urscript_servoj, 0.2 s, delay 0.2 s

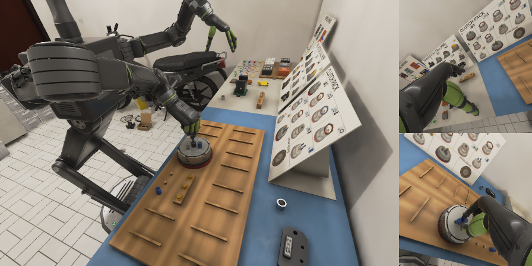R joints 108 23 -115 121 -121 80 -63, 444 -66 107, 1 0 -100, 97 -23 1, 3, tips 16 33 124, 16 57 126, 6 45 63, -10 43 56, -22 42 51. L joints 91 58 -56 105 73 -97 40, 495 293 317, 0 0 -100, -100 0 0, 96, tips 15 12 123, 21 -106 124, 4 -106 125, -13 -107 122, -28 -104 102. Torso joints 375. Base. Camera 624 -566 505, -23 77 -60, 97 24 -7
servoj([1.8879, 0.4041, -2.0144, 2.1063, -2.1074, 1.4018, -1.0983]) # right
rq_move(247) # right
set_thumb([0.016, 0.033, 0.124]) # right
set_index([0.016, 0.057, 0.126]) # right
set_middle([0.006, 0.045, 0.063]) # right
set_ring([-0.010, 0.043, 0.056]) # right
set_little([-0.022, 0.042, 0.051]) # right
servoj([1.5951, 1.0199, -0.9771, 1.8383, 1.2820, -1.6938, 0.7055]) # left
rq_move(0) # left
set_thumb([0.015, 0.012, 0.123]) # left
set_index([0.021, -0.106, 0.124]) # left
set_middle([0.004, -0.106, 0.125]) # left
set_ring([-0.013, -0.107, 0.122]) # left
set_little([-0.028, -0.104, 0.102]) # left
set_torso([0.375])
set_base([0.000, 0.000, 0.0000])

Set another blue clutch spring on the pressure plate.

servoj([1.8529, 0.3960, -2.0381, 2.1012, -2.1512, 1.3937, -1.0748]) # right
rq_move(255) # right
set_thumb([0.016, 0.044, 0.120]) # right
set_index([0.018, 0.045, 0.121]) # right
set_middle([0.006, 0.044, 0.064]) # right
set_ring([-0.011, 0.042, 0.056]) # right
set_little([-0.022, 0.042, 0.050]) # right
servoj([1.5953, 1.0206, -0.9768, 1.8391, 1.2824, -1.6940, 0.7059]) # left
set_base([0.000, 0.000, 0.0001])
